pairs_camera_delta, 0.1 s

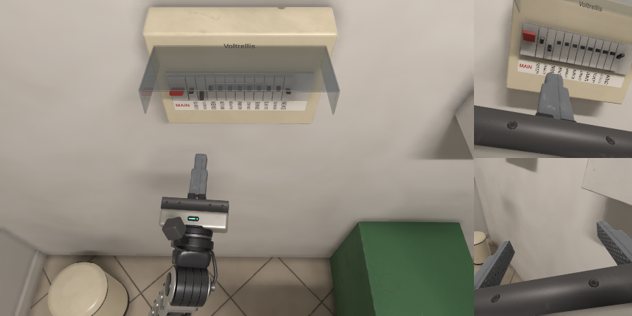R 614 172 680, -71 -50 50, 62 -78 9, 110. L -65 7 613, 6 -94 34, 100 6 -1, 0. Camera 1902, -1 -53 -85

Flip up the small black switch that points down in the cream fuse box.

R: position x=+0 y=+0 z=+0 | L: position x=-8 y=-16 z=-7 rotation rx=+2.9 ry=+0.5 rz=-3.3
